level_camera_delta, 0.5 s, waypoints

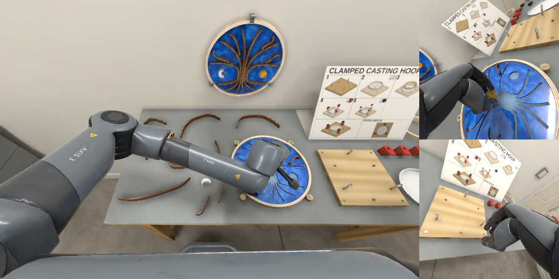R 596 461 136, 0 100 0, 49 0 87, 15, tips 17 31 124, 25 63 124, 6 63 124, -13 41 66. L 226 535 279, 5 100 3, -67 6 -74, 20, tips 17 -27 123, 25 -63 125, 6 -66 124, -14 -43 56. Base. Camera 611, 0 81 59, 100 0 0

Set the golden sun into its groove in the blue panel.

R500500500500500500501t500499500i500500500m500500500r500500500 L595519484502514499485t504472490i499515495m500515494r500500500 B500500500
